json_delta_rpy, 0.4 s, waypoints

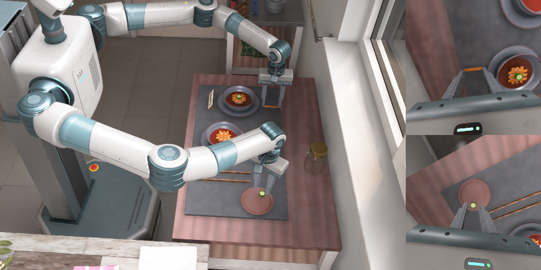R 748 -178 68, 0 0 -100, -88 48 0, 35. L 764 256 56, 0 0 -100, -100 -4 0, 54. Base. Camera 677 -1031 1255, -10 66 -74, 99 14 -1

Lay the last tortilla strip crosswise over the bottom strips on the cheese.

{"right": {"position": {"x": -0.2, "y": -0.2, "z": 0.0}}, "left": {"position": {"x": -107.3, "y": -103.4, "z": 52.2}, "rotation": {"roll": 0.1, "pitch": 0.1, "yaw": 1.1}, "grip": 0.41}, "base": {"forward": -0.1, "left": 0.0, "turn_left": 0.0}}
